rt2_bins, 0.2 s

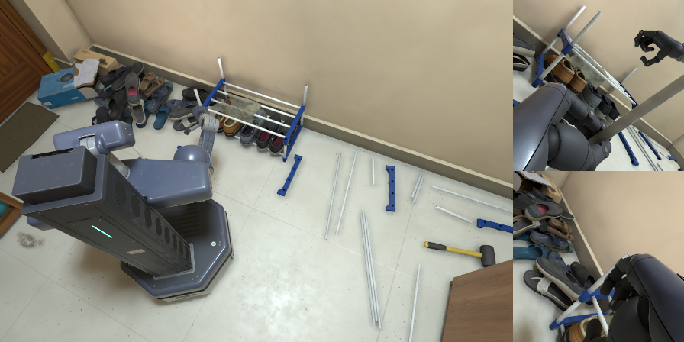R 539 -198 373, 32 11 -94, 90 28 34, 18, tips 17 23 107, 17 70 108, 6 43 74, -10 41 66, -21 39 60. L 404 96 227, -47 -88 -5, -88 47 -12, 0, tips 15 -37 123, 21 -48 125, 5 -44 122, -13 -46 121, -28 -51 110. Base. Camera -473 -378 1586, 48 -4 -88, -18 -98 -5

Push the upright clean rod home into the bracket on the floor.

0 128 128 128 128 128 128 205 128 128 128 128 128 128 128 128 128 128 128 128 128 128 128 134 130 128 127 130 133 255 128 128 128 128 128 128 128 128 128 128 128 128 128 128 128 128 128 128
